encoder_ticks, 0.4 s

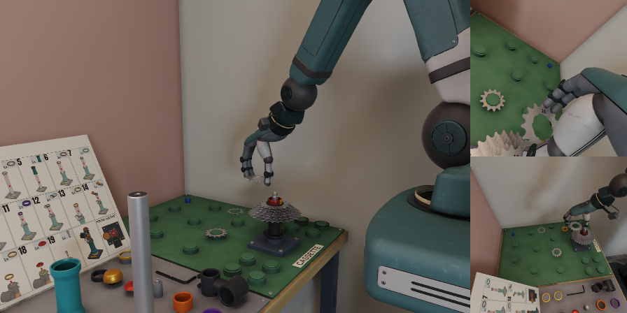R joints 19 13 134 -5 2, 500 -131 167, 3 1 -100, 94 -34 3, 59, tips 15 7 125, 21 81 125, 5 81 126. Torso joints 646. Base. Camera 4 632 405, 58 -79 -20, -81 -59 -1
2259,2193,3569,1991,2067,59,15,7,125,21,81,125,5,81,126,646,0,0,2048

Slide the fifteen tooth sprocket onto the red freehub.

2277,2149,3664,1946,2067,44,15,12,125,21,78,125,4,80,125,646,0,0,2048
